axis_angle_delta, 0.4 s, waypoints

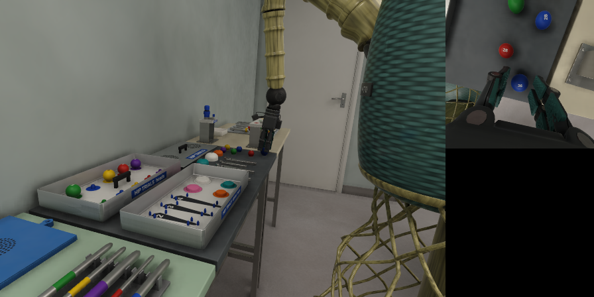R 409 -542 43, 13 -2 -99, -15 -99 0, 48. Base. Camera 403 613 320, 17 -95 -25, -98 -18 4

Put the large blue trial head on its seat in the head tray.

position: 0.0 0.0 -1.6; rotation: -0.64 -0.76 0.06 0.1
base: 0.0 0.0 0.0
